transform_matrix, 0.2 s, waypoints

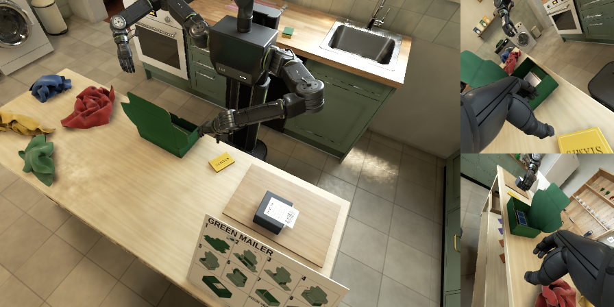R 312 -478 1002, 9 10 -99, 67 73 14, 35, tips 12 15 105, 18 63 105, 4 63 105, -11 63 102, -23 66 92. L 458 75 955, -1 0 -100, 14 99 0, 62, tips 12 -2 105, 18 -76 105, 3 -77 105, -10 -77 102, -23 -78 91. Base. Camera 1031 438 1769, -53 -25 -81, -48 88 5
right matrix: -0.738 0.669 0.092 0.312 0.675 0.731 0.101 -0.478 0.000 0.137 -0.991 1.002; gripper: 0.035; thumb: 0.012 0.015 0.105; index: 0.018 0.063 0.105; middle: 0.004 0.063 0.105; ring: -0.011 0.063 0.102; little: -0.023 0.066 0.092
left matrix: -0.990 0.140 -0.005 0.458 0.140 0.990 0.000 0.075 0.005 0.000 -1.000 0.955; gripper: 0.062; thumb: 0.012 -0.002 0.105; index: 0.018 -0.076 0.105; middle: 0.003 -0.077 0.105; ring: -0.010 -0.077 0.102; little: -0.023 -0.078 0.091
base: 0.000 0.000 0.000

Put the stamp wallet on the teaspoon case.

right matrix: -0.738 0.669 0.093 0.312 0.675 0.731 0.101 -0.478 -0.001 0.137 -0.991 1.002; index: 0.018 0.063 0.106; middle: 0.004 0.064 0.105; ring: -0.011 0.064 0.103
left matrix: -0.985 0.175 -0.006 0.459 0.175 0.985 0.002 0.082 0.006 0.001 -1.000 0.950; gripper: 0.063; thumb: 0.013 -0.001 0.105; index: 0.017 -0.077 0.105; middle: 0.003 -0.078 0.105
